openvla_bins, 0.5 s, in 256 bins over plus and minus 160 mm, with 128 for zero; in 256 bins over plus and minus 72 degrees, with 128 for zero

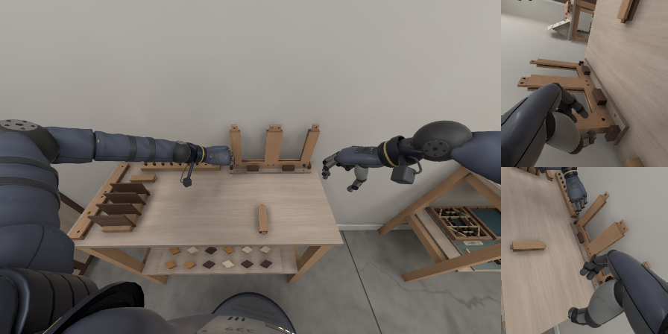R 257 40 490, 0 68 73, -71 -52 48, 56, tips 15 11 125, 23 82 126, 6 82 125, -10 40 66, -22 39 59. L -99 -20 729, 18 6 98, -98 -2 19, 11, tips 15 -28 124, 15 -65 126, 6 -43 74, -10 -40 66, -21 -40 59. Base. Head 12 47. Camera 617, 0 -68 -73

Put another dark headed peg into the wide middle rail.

128 128 128 128 128 128 150 128 128 128 128 128 128 128 128 128 128 128 128 128 128 128 30 116 150 118 125 141 29 128 128 128 128 128 128 128 128 128 128 128 128 128 128 128 128 128 128 128 128
